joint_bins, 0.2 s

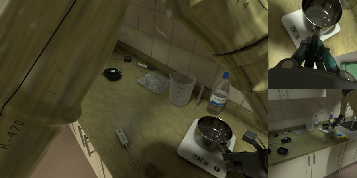R joints 153 32 -81 108 -110 60 -133, 302 -858 70, 54 3 -84, 3 -100 -1, 19. Torso joints 597. Camera 62 -501 570, 79 -11 -60, -13 -99 1

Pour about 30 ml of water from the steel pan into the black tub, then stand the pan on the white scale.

128 131 128 125 128 129 129 0 128
